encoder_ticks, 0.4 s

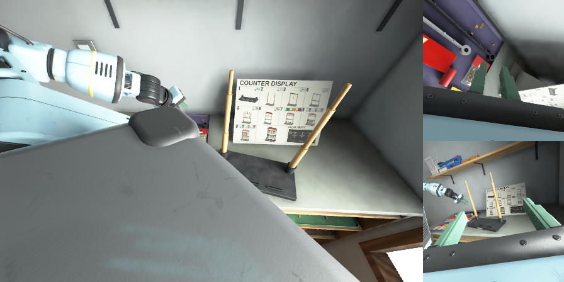R joints -4 46 29 109 146 -69 106, 362 -366 293, 40 90 18, 91 -40 -1, 101. L joints 53 115 -68 128 45 -34 -53, 345 570 182, 62 24 -74, 78 -30 55, 24. Torso joints 502. Base. Head 50 47. Camera 86 61 576, 43 52 -74, 77 -64 0
2001,2576,2380,3287,3708,1264,3254,101,2651,3357,1275,3499,2559,1663,1440,24,502,0,0,2048,2618,2587

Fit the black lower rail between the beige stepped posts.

2000,2576,2380,3287,3708,1264,3254,101,2626,3287,1331,3395,2738,1552,1425,24,502,0,0,2048,2616,2587
